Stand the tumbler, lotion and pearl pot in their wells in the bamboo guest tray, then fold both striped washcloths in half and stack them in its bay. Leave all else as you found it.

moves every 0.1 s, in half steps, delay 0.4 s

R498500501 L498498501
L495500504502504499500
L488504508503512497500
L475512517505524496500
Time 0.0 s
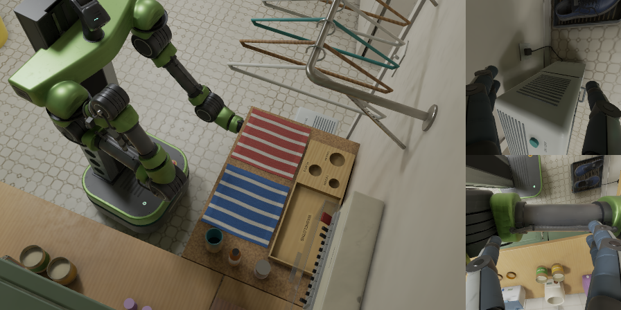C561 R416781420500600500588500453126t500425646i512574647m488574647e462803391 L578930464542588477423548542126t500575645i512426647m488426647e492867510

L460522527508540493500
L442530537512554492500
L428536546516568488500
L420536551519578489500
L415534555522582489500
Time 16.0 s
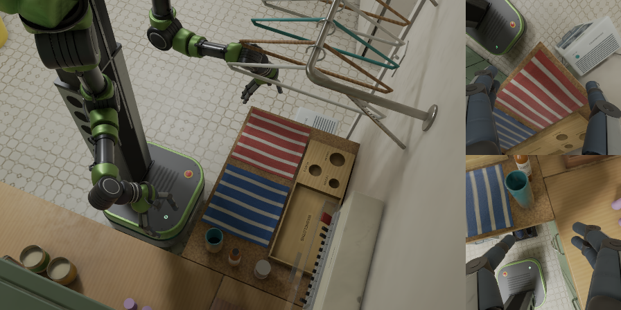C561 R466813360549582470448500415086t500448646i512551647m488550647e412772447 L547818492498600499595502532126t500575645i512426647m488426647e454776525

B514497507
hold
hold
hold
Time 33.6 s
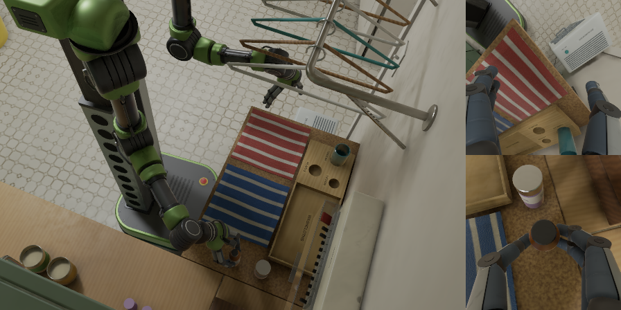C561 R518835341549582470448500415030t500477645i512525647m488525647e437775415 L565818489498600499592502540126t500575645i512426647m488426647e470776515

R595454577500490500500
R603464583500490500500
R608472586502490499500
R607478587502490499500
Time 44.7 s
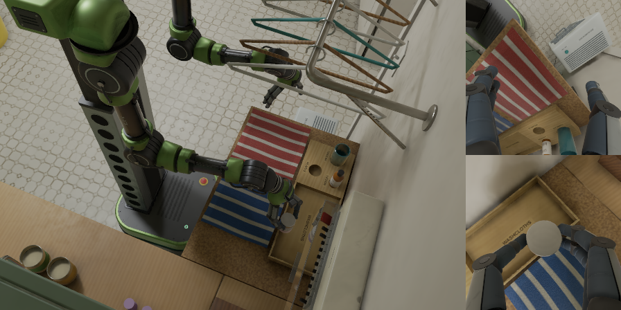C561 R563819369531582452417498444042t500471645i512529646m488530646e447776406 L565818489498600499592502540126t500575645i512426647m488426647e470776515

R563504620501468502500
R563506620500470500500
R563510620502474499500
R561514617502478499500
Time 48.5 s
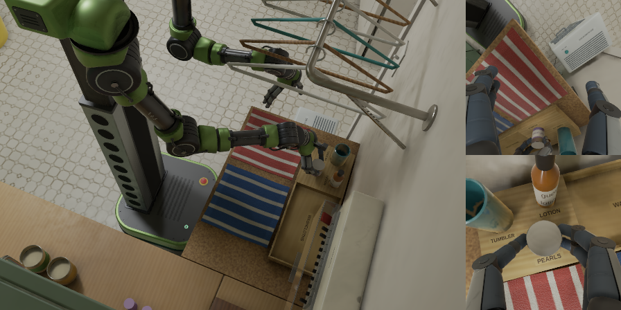C561 R594833425547583469447498415042t500471645i512529646m488530646e475770413 L565818490498600499592502540126t500575645i512426647m488426647e470776515

Rt500503500i500497500m500497500
Rt500499500i500501500m500501500
Rt500498500i500502500m500502500
Rt500497500i500503500m500503500
R500500500t500496500i500504500m500504500
Rt500493500i500507500m500506500
hold
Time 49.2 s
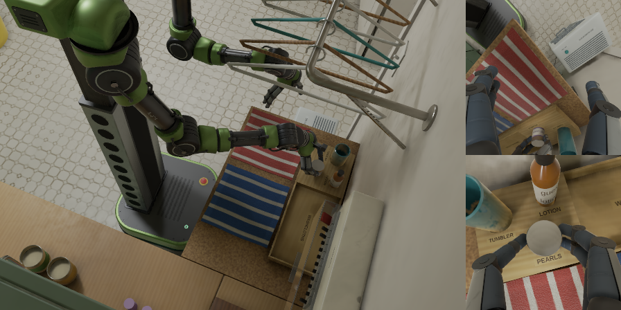C561 R594834425547583469447498415044t500469645i512530647m488531647e475770413 L565818490498600499592502540126t500575645i512426647m488426647e470776515

Rm500504500
Rt500498500
Rt500498501i500502500m500502500 Lt500497500i500503500m500503500
R497492500 Lt500489500i500511500m500511500
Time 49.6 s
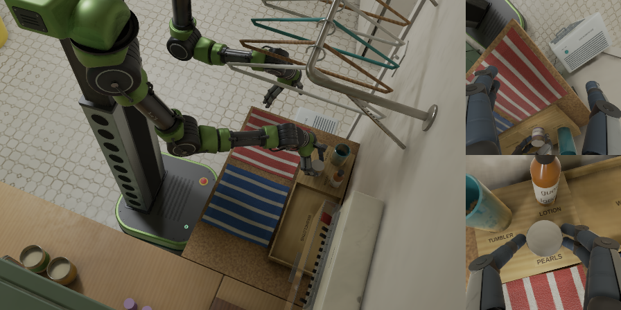C561 R594835425547583469447498415054t500464645i512535647m488536647e475770413 L565818490498600499592502540126t500575645i512426647m488426647e470776515

R496482501t500497500i500502500m500502500 Lt500488500i500512500m500512500
R493466501t500498500i500502500 Lt500489500i500511500m500511500
R490450503t500500499i500501500m500501500 Lt500489500i500511500m500511500
R485442505494492500500t500501500m500499500 Lt500489500i500511500m500511500
R482442507487482498500t500502500i500498500m500498500 Lt500489500i500511500m500511500
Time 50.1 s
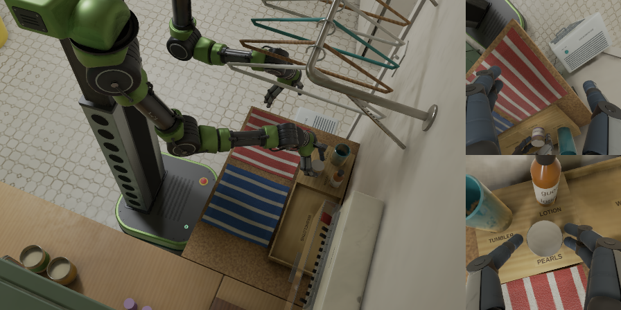C561 R594834425547583469447498415062t500460646i512539647m488539647e475770413 L565818490498600499592502540118t500568646i512433647m488433647e470776515

R475458508473464497500t500503500i500497500m500497500 Lt500489500i500511500m500511500
R469476510458446497500t500502500i500498500m500498500 Lt500489500i500511500m500511500
R462496511444428496500t500503500i500498500m500498500 Lt500489500i500511500m500511500
R461508510435414492500 Lt500489500i500512500m500512500
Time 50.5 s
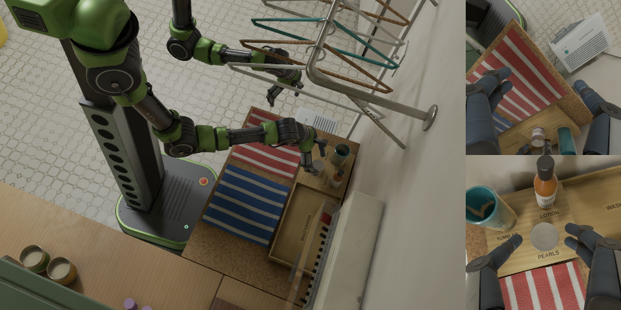C561 R593827426548582469449497414063t500459645i512540647m488539647e473771413 L565818490498600499592502540090t500555646i512447647m488447647e470776515

R457516508433406492500t500502500i500498500m500498500 Lt500489500i500512500m500512500
R457518508433402492500 Lt500488500i500512500m500512500
R457518508433400492500t500502500 Lt500497499i500502499m500502499
R456520507434398491500t500506499i500496499m500496499 Lt500498500i500502500m500502500
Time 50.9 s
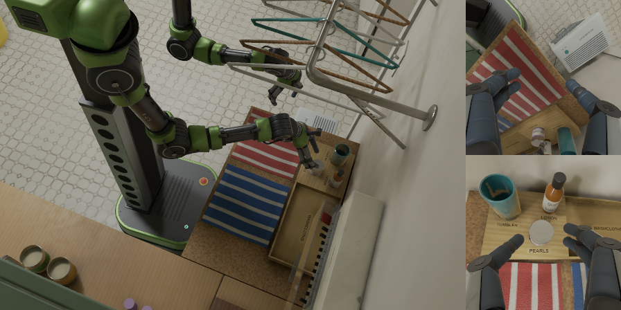C561 R588823427560573467477476406058t500462645i512537647m488537647e467772412 L565818490498600499592502540065t500541646i512460647m488460647e470776515

R456520507434398491500t500501500i500499500m500499500 Lt500498500i500502500m500502500
R456518507435398492500t500503500i500497500m500497500 Lt500492498i500506499m500506499
R456516507435398492500t500501501i500499501 L499500498500502500500t500496500i500504500m500504500
R457516505438398493500t500502500i500499500 L497504497500504500500t500496499i500503499m500503499
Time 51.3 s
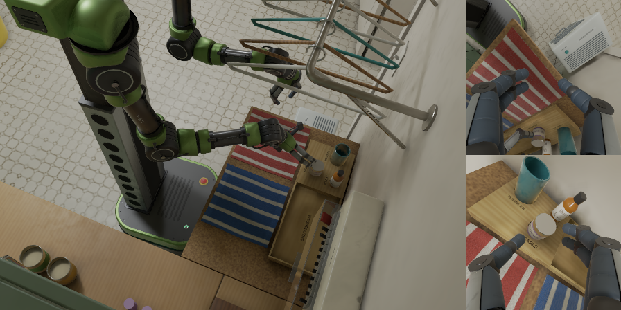C561 R583825428576560477519446418055t500464645i512536647m488536647e459774411 L565818490498600499592502540043t500531646i512470647m488470647e470776515

R457516505438396493500t500506499i500496499m500496499 L498510494500510500500t500501501i500500501m500500501
R459516504439396494500t500503500i500495500m500496500 L498516491500516500500
R459514504438396495500t500503500i500498500m500498500 L498522489500524500500
R460512505438396495500t500500501 L498528486500528500500
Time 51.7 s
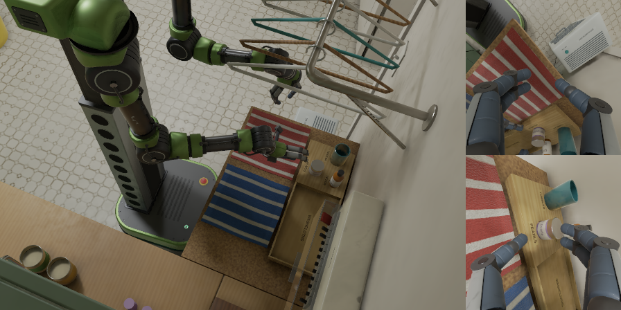C561 R576828430585553504550421465049t500467645i512534646m488533646e453775409 L565818490498600499592502540036t500526645i512474646m488474646e470776515

R460512505438396495500t500501500i500499500m500499500 L498530486500530500500
R460512505439396497500t500505499i500496500m500496500 L500532484502532499500
R460512505439396497500t500502500 L498532483500532500500
R460510505438396498500t500503500i500498500m500498500 L498532483499532498500
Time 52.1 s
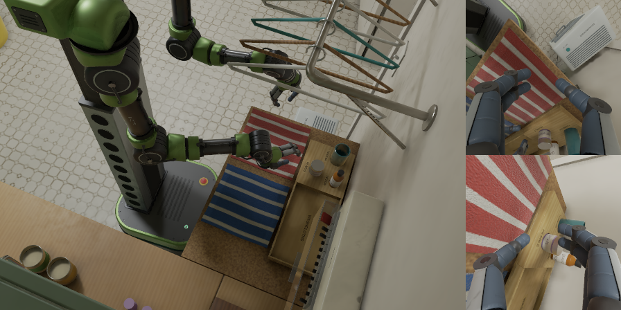C561 R570831431576556534550417525042t500471645i512530646m488530646e451775408 L565821488498600499595502532037t500527646i512473647m488473647e469776515

R460510505439396500500t500499500i500499500 L498530483499530498500
R460508505439396500500t500499500 L498530486499530498500
R461508507439396500500 L500530484500532500500
R461508507439394500500 L498532486500532500500
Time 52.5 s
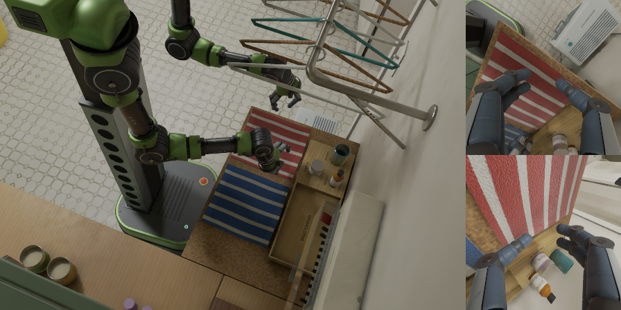C561 R563833433552569550518434573036t500474645i512527646m488527646e452775408 L565826486498600500599502515037t500527646i512473647m488473647e469776515

R462508509438396501500 L500532484500530500500
R462510509438396501500 L498532486500528500500
R465514509443406501500 L500534487499522498500
R468518506450416501500 L498536491499516498500
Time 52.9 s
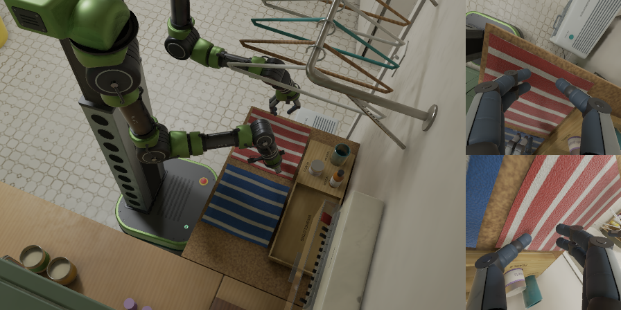C561 R555836434519588543462467586036t500473645i512527646m488526646e453775409 L565832483498600500600502495037t500527646i512473647m488473647e468776516

R475526505463438500500 L498538494
R483532502474458501500 L497536497500504500500
R490532501487478500500 L497530500
R494526500 L497522500
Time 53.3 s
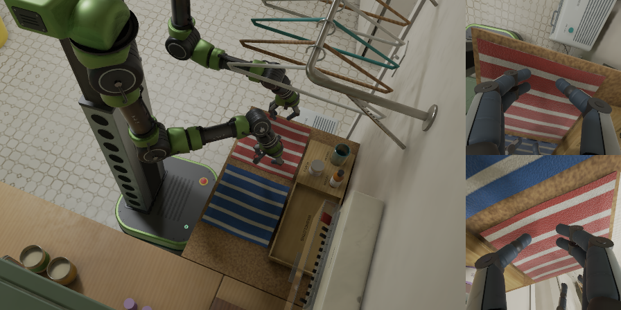C561 R549838434501599516419492558036t500473645i512527646m488526646e452775410 L565838480498600500598502480037t500527646i512473647m488473647e469776515

R497516500
hold
R497502500500500500500
L497500500
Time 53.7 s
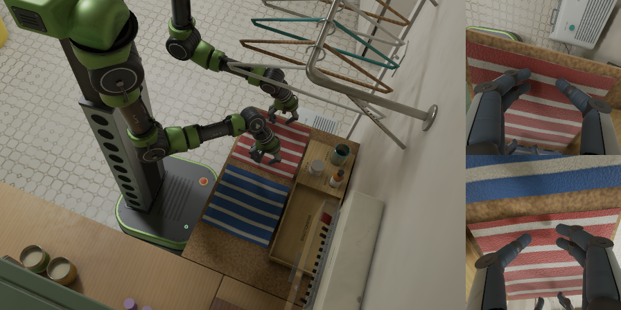C561 R546842434499600502408498539036t500473645i512527646m488526646e451775411 L565843480498600500597502477037t500527646i512473647m488473647e469776515

hold
R498498501
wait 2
R498498501
hold
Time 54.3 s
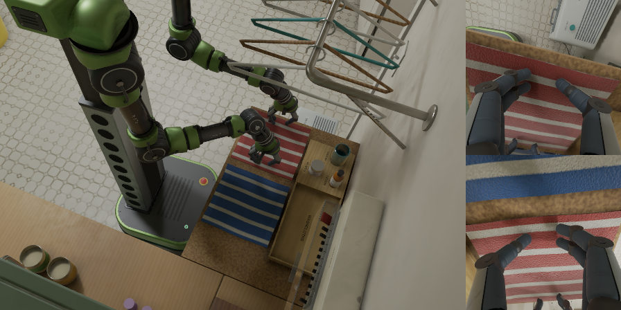C561 R546845434499600501407498538036t500473645i512527646m488526646e451775411 L565845480498600500597502477037t500527646i512473647m488473647e469776515

hold
R500500500
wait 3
R497500500 L497500500
R496506498 L496506498502502499500
R495510497498500501500 L494510500500504497500
R495510497 L494512500
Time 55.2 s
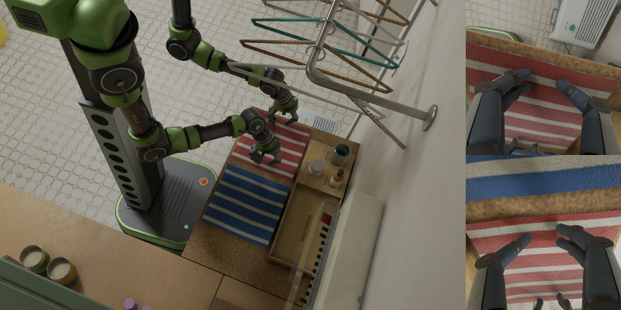C561 R547845435499600501407498538036t500473645i512527646m488526646e451775411 L565845480498600500597502477037t500527646i512473647m488473647e469776515

R496508498 L497510500
R497506500 L497510500
R498506501t500504500i500496500m500496500 Lt500495500i500506500m500506500
hold
Ri500496500m500496500 L497506500t500494500
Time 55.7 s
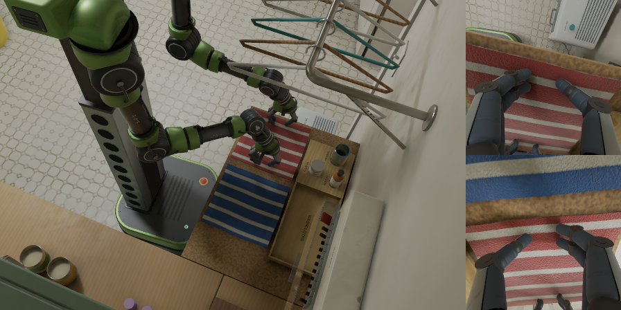C561 R546846434498600501407498538036t500473645i512527646m488526646e451775411 L565846480499600501597502476037t500527646i512474647m488473647e469776515

R499506498t500505500i500495500m500496500 Lt500494499i500501499m500502499
R499506498500500500500m500495500 L500504500t500494499
R499504498t500501500i500495500 Lt500494499
Ri500499500m500495500 L500504500t500495500m500501500
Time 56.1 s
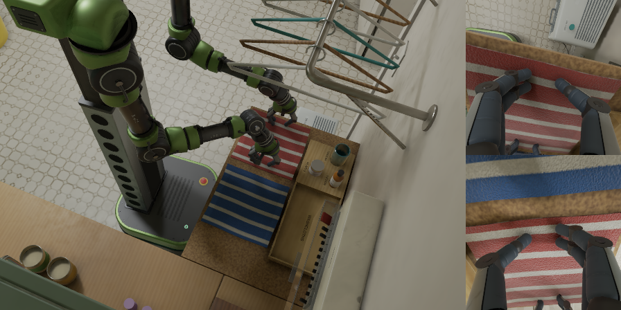C561 R546846434498600500407498538034t500474645i512526646m488525646e451775411 L565846480499600501597501476034t500526646i512474647m488475647e469776515

Rm500494500 L499506498500500500500t500495500i500500501m500501500
Lt500495500
Rm500493500 Lt500494500
Rt500505499i500496499m500495498 L497506500t500494500m500501500
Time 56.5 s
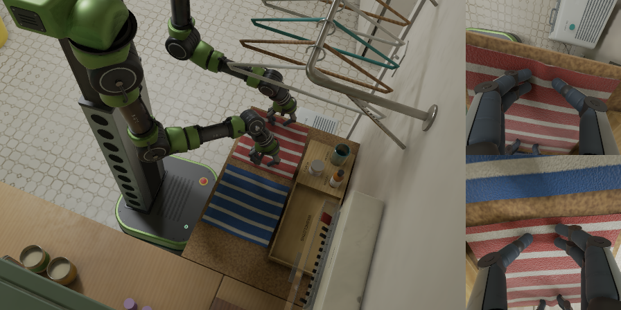C561 R546846434499600501407498538032t500476646i512525647m488523647e451775411 L565846480499600501597501475029t500521645i512474646m488474647e469776515

Rt500511496i500491497m500490496 Lt500494500
R500504500t500517494i500486496m500485494 Lt500497498i500503499m500502499
Rt500515495 Lt500491496i500508498m500508498
Ri500491498m500490497 L496504501t500485493i500513496m500513496
R499502498t500506499i500493499m500494499 L497504500t500484493i500515496m500515496
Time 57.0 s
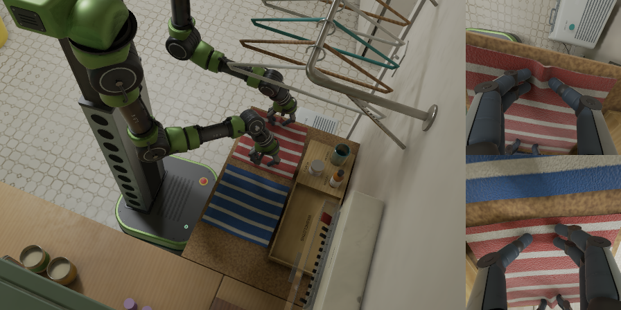C561 R546846434498600501407498538031t500475646i512525647m488522648e451775411 L565846480499600501597501475025t500516646i512473647m488474647e469776515

R499502498t500505499i500494499m500494499 Lt500490495
R499504498m500493499 L500502500t500494498i500509498m500507499
Rt500506498i500494498m500492498 L500502500m500507499
Rt500507498 L500504500
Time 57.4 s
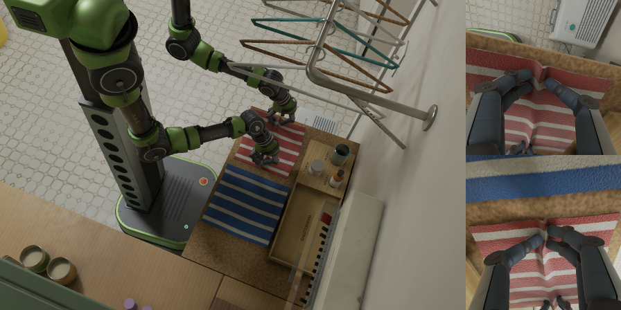C561 R546847434498600501407498538003t500491641i512513644m488509643e451775411 L564847480498600501597502475014t500508643i512476646m488477646e469776515

R499504498i500494498 Lt500494497i500508498m500508498
Ri500494498 L500506500t500493497i500509498
Rt500508497i500493498m500492497
Rm500491497
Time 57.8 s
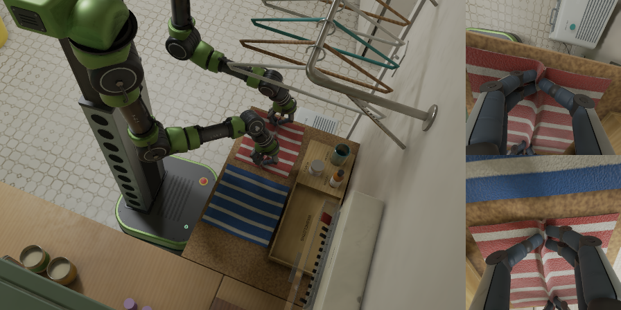C561 R546847434498600501407498538002t500491642i512511644m488509644e451775411 L564847480499600501597502475001t500502641i512483645m488484645e469776515

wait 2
R499494498 L500494500m500509498
R499480498499500498500 L500480500
R499456498i500493498m500491497 L500456500499498496500t500492496
R499430498499500496500t500509496i500493498 L497430500i500509497
R496406498498500494500m500490496 L496406498499498493500i500509497m500509497
R493394492496500493500 L493394492498498491500
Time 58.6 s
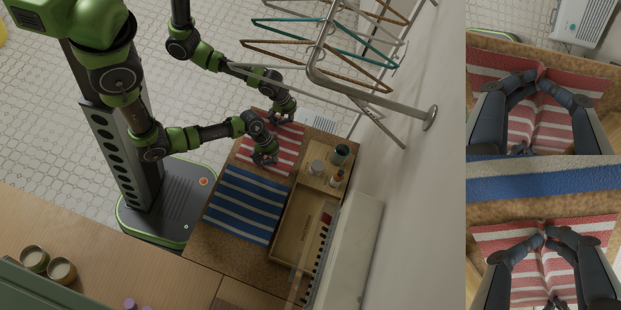C561 R546847434499600501407498538001t500491642i512510644m488508645e451775411 L564847480499600501597502475001t500501642i512483645m488484645e469776515

R493394480495500491500 L493394480498502491500
R490400461495502491500 L491400462497506490500t500491496
R489414435494504490500 L491412437497510487500
R489426414494504487500 L488426415497512484500
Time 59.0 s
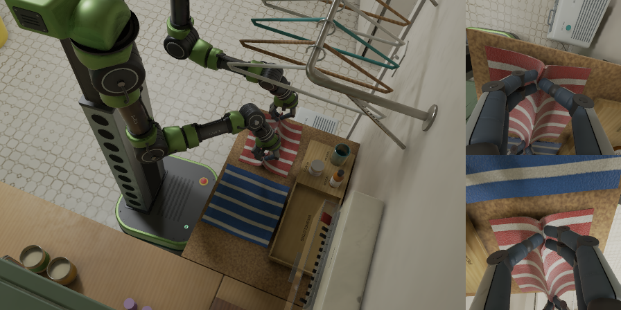C561 R546835434501600500407501538000t500491643i512509644m488508645e449776410 L565835479501600500597499476000t500502642i512484645m488485645e467776516

R485444394493504485500 L485444394497512484500
R485458381493504485500 L485458381495512485500i500510497
R484472371491506487500 L484472371495510485500
R487482366491506487500 L487482366497508487500
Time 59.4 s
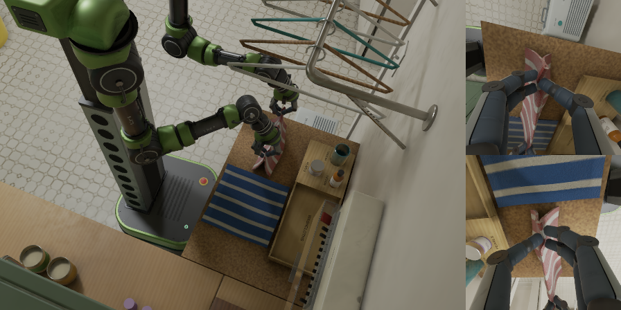C561 R546821429506600497408506538000t500491643i512509644m488508645e445776409 L564821474507600498596493474000t500502642i512484645m488485646e466775517

R488488363491506487500 L488490363497506487500t500490495
R488492363492504488500 L489492362495504488500
R489492364492504488500 L489494362494504487500
R492492365491506487500 L493494363494504487500
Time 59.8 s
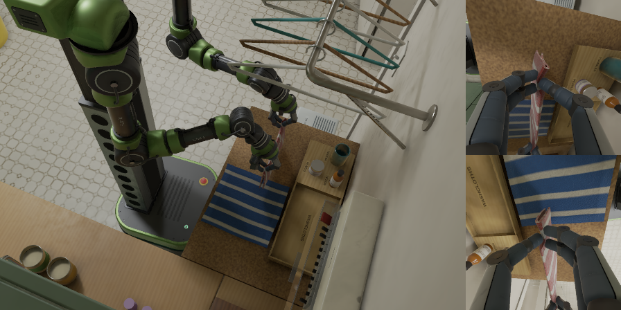C561 R544813408514599493410516540000t500491643i512508644m488508645e437776406 L562813453516599496593483468000t500502642i512485645m488485646e470776516

R506492369490506485500 L506494369494504484500
R522494375488506484500 L522494375493504482500
R548496387489508481500 L547496386493504480500
R567498397487508479500 L567500397492502478500m500509497
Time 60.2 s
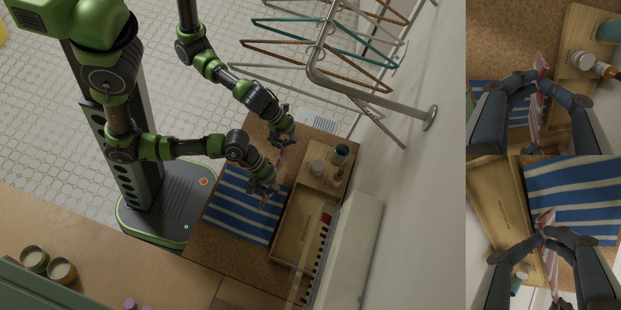C561 R542811385521597489412523542000t500491643i512508644m488508645e431775408 L561811431523597493591476466000t500502643i512485646m488485645e478776509

R582500411487506479500 L583502410492502478500
R588502424486504480500i500494498 L591506425492502478500
R585504443487502482500 L588506443493502480500m500509497
R577504458490500485500 L578508459494502484500
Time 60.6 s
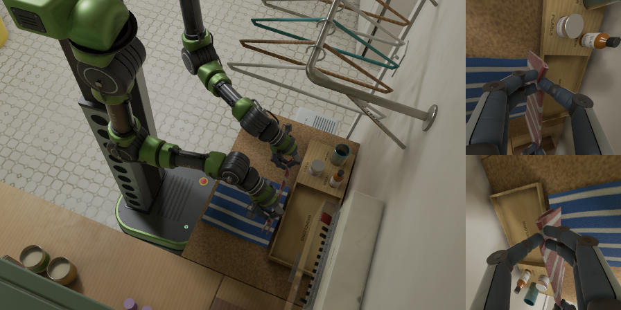C561 R547811365529594483416534544000t500491643i512508644m488508645e434775410 L565810410532594490587466465000t500502643i512485646m488485645e485774496

R559504473492500488500 L562506473494502487500
R542502485495498491500 L545506485
R523500493 L526504493498500494500
hold
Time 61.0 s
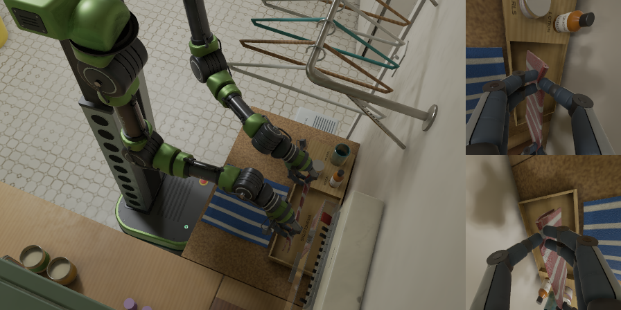C561 R562811352538589476421545543000t500491643i512508644m488508645e445776406 L580811397543589486582455466000t500502643i512485645m488485645e492770485

R500498500499500498500
R498498501
hold
hold
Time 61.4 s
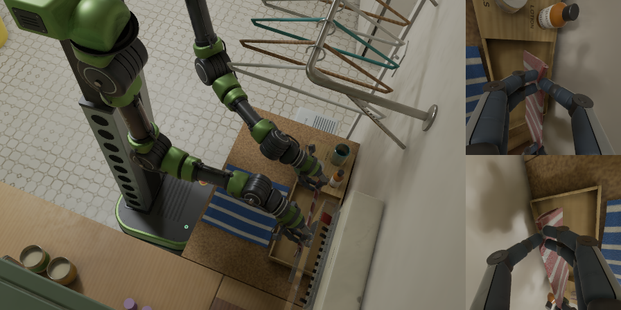C561 R569812349542587474423549541000t500490643i512508644m488508645e451775404 L587812394547587484580450466000t500502643i512485645m488485645e497767480

hold
hold
L498498504
hold
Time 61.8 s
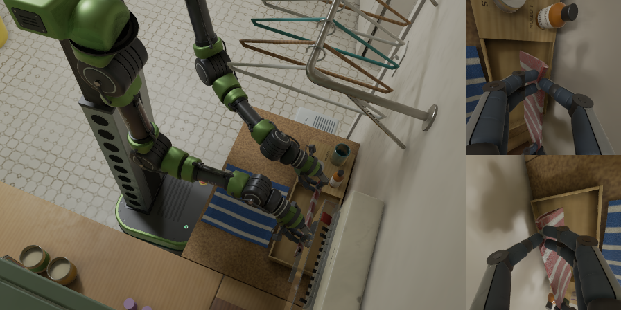C561 R569812349543587474423550541000t500490643i512508644m488508645e452775404 L587812394547587484580450467000t500502643i512485645m488485645e497767480

hold
Lm500509497
hold
hold
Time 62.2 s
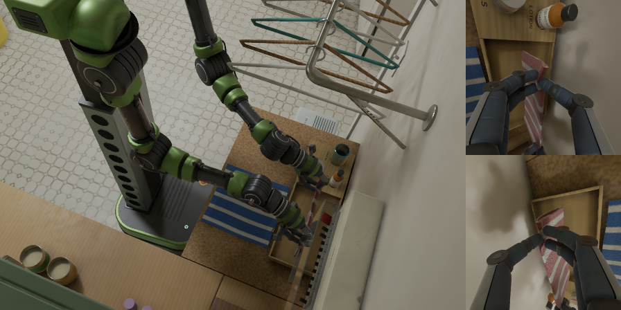C561 R569812349543587474423550541000t500490643i512508644m488508645e452775404 L587812394547587484580450467000t500502643i512485645m488485645e497767480

hold
hold
hold
hold
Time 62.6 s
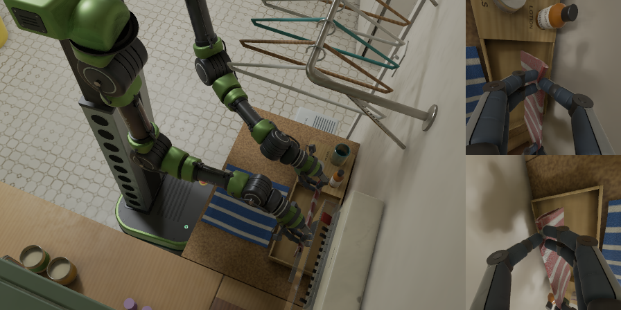C561 R569812349543587474423550541000t500490643i512508644m488508645e452775404 L587812394547587484580450467000t500502643i512485645m488485645e497767480

L500498503
R509500498499500498500 L508502501499500498500
R520504493496498495500 L520506496499500496500
R538512486496496493500 L539512490498500491500
R551518480494494490500 L554518483497500490500
R555522479 L560522480497502490500
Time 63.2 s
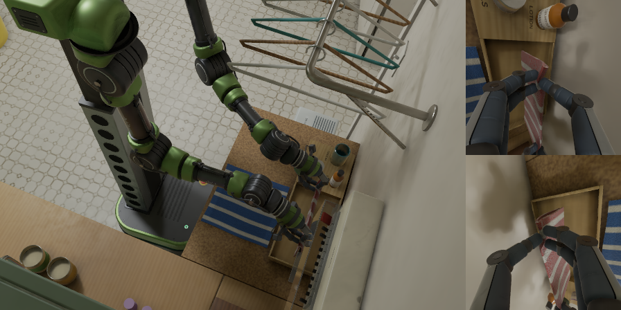C561 R569812349543587474423550541000t500490643i512508644m488508645e452775404 L587812394547587484580450467000t500502643i512485645m488485645e497767480

R551524480495496494500 L554526483
R532528488 L532528491
R507532499500498500500 L508530501500500500500
R479536510503500503500 L479534513500500503500
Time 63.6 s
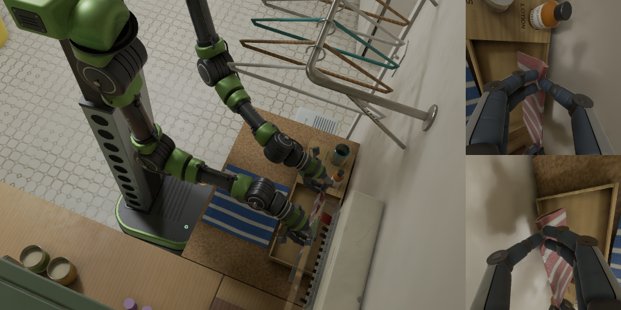C561 R574814347546585473424553538000t500490643i512508644m488508645e455775402 L593814392550585483578447467000t500502643i512485645m488485645e500765477

R458538518502500506500 L459538520501500507500
R446542523506502510500 L446542526503498513500
R443544523507502515500 L444544524506498516500
R446546523511504519500 L446548526508500522500
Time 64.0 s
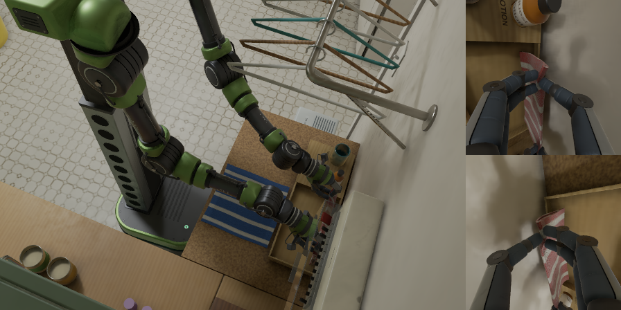C561 R581819344548583473425555536000t500490643i512508644m488508645e461774400 L600819390552583482576445467000t500502643i512485645m488485645e505761473

R450548519514504525500 L450548522509500526500
R455550518516504528500 L454552521510500531500
R459550517518504530500 L459552520512500532500
R468542515517504525500t500505498i500499499m500496498 L466544516510500531500t500497498i500506498m500505498
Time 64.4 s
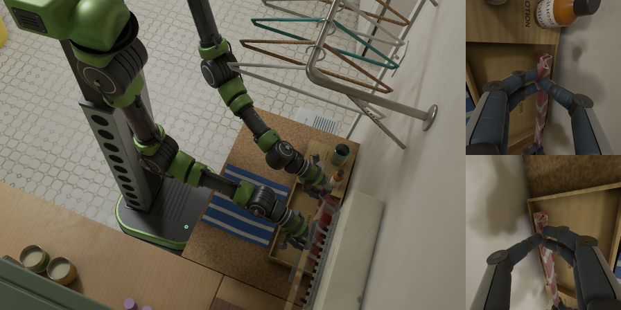C561 R574826347544586475422550538000t500490643i512508644m488508645e457775401 L592826393548586483580450467000t500502643i512485645m488485645e502763475

R475530511513504521500t500494501i500508501m500506501 L474530512508500525500t500511501i500499500m500498500
R484518506t500487502i500513502m500513501 L484516509t500520503i500494501m500494501
R491506505504502507500t500486502i500513502m500514501 Lt500521503i500493501m500492501
Rm500510501 L497500503t500513502m500494501
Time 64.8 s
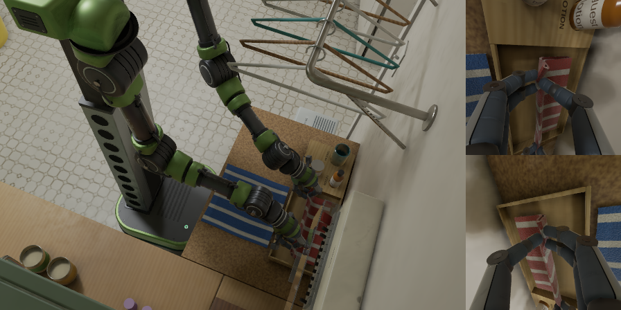C561 R566834350530593482417535543000t500491643i512508644m488508645e456775402 L584834396534593488586464464000t500502643i512485646m488485646e501764476

hold
R498488501t500496500i500504500m500504500 L498490501t500504500i500496500m500496500
R497480503500502500500i500504500 L495480504i500496500m500496500
R485466507501502502500m500503500 L485466507501500502500
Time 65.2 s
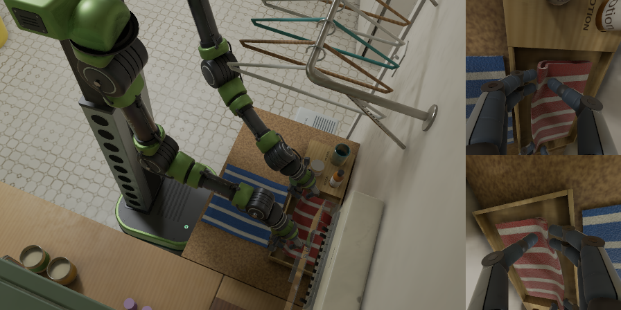C561 R563839352522597486415526546016t500483644i512516646m488516646e457774401 L581839397524597492590475463015t500515645i512482646m488482646e502763475

R468458515503504503500t500498500 L468456515501500504500t500502500i500498500
R438460527504504507500 L440458525502500509500
R414468537506504510500 L412470536505500512500i500499500
R393486544509504513500 L393488544506500516500
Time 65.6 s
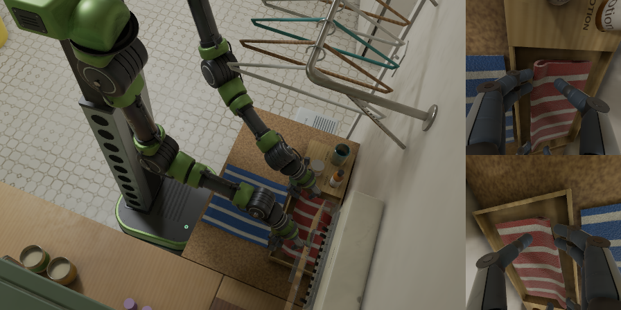C561 R563838352521597487415524547032t500474645i512524646m488524646e457774401 L581838397523597492590475463032t500525646i512476646m488476647e502763475

R384502549512504516500 L383502548508500519500
R380520551513504518500 L381518549508502522500
R381530549513506521500 L386530548508502522500
R392538546513506521500 L395540543508502522500
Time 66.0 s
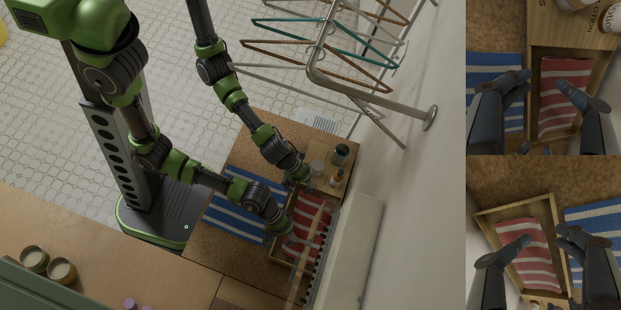C561 R557832354518598488415522549036t500473645i512526646m488525646e450775404 L575832400521598493590478463035t500527646i512475647m488474647e496767481

R403542541513504518500 L408544540507502520500
R428546530509502513500 L431546527505502515500
R454544521 L456546519503500510500
R478538511 L477538510
